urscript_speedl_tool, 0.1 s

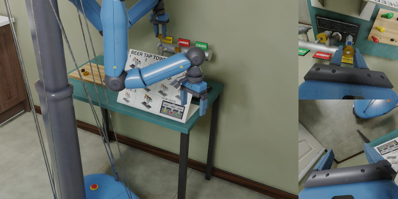R 176 733 1197, 2 100 0, -64 1 76, 94. L 60 643 1813, 9 99 6, -87 5 49, 35. Base. Camera 969, 0 50 86, 100 1 0

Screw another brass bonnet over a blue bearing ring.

speedl(in_tool([0.000, 0.000, 0.000, 0.00, 0.00, 0.00]), a=5) # right
rq_move(0) # right
speedl(in_tool([0.001, -0.001, 0.034, 0.00, 0.10, 0.00]), a=5) # left
rq_move(254) # left
set_base([0.000, 0.000, 0.00])
